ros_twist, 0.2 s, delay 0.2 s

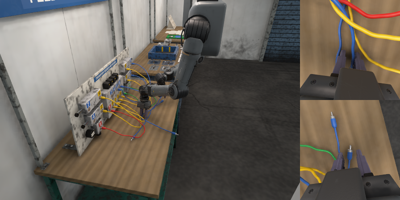R 273 -226 61, -5 -38 -93, -99 13 0, 33. L 373 35 16, 2 18 -98, 99 -12 0, 23. Base. Camera 32 1247 871, 20 -85 -49, -97 -22 -2

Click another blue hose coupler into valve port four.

right_twist: {linear: {x: 0.002, y: -0.020, z: -0.045}, angular: {x: 0.00, y: 0.01, z: -0.46}}
right_gripper: {position: 0.023}
left_twist: {linear: {x: 0.001, y: 0.003, z: 0.001}, angular: {x: -0.19, y: 0.05, z: 0.00}}
left_gripper: {position: 0.023}
cmd_vel: {linear: {x: 0.000, y: 0.000}, angular: {z: 0.00}}
